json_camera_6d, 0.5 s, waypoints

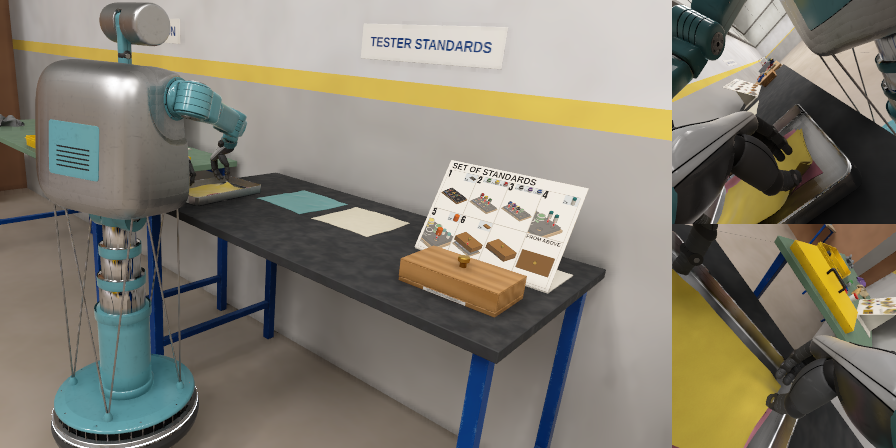R -463 -195 2172, 16 95 28, -81 -3 58, 25, tips 15 27 125, 21 67 125, 5 67 125. L -578 -156 2013, 9 98 18, -82 -3 58, 25, tips 15 -27 124, 21 -67 125, 4 -67 125. Base. Camera 548, 8 -95 -30
{"right": {"position": [-0.463, -0.195, 2.172], "rotation": [-0.560, 0.318, -0.765, -0.813, -0.034, 0.581], "gripper": 0.025, "thumb": [0.015, 0.027, 0.125], "index": [0.021, 0.067, 0.125], "middle": [0.005, 0.067, 0.125]}, "left": {"position": [-0.578, -0.156, 2.013], "rotation": [-0.572, 0.198, -0.796, -0.816, -0.035, 0.577], "gripper": 0.025, "thumb": [0.015, -0.027, 0.124], "index": [0.021, -0.067, 0.125], "middle": [0.004, -0.067, 0.125]}, "base": [0.000, 0.000, 0.000]}

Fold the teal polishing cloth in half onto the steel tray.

{"right": {"position": [-0.443, -0.253, 2.142], "rotation": [-0.575, 0.319, -0.753, -0.817, -0.183, 0.547], "gripper": 0.025, "thumb": [0.015, 0.027, 0.125], "index": [0.021, 0.067, 0.126], "middle": [0.004, 0.067, 0.126]}, "left": {"position": [-0.558, -0.212, 1.983], "rotation": [-0.573, 0.204, -0.794, -0.819, -0.177, 0.546], "gripper": 0.025, "thumb": [0.015, -0.026, 0.124], "index": [0.021, -0.067, 0.125], "middle": [0.004, -0.067, 0.125]}, "base": [0.000, 0.000, 0.000]}
